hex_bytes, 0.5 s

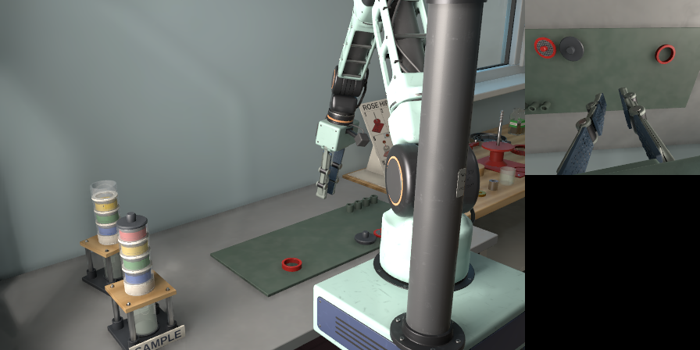R 148 490 1261, -15 98 11, -63 -1 -77, 26. Base. Camera 1436, -1 34 94, 100 3 0

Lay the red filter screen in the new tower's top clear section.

B7B3C9A218127F27F7D48800800800
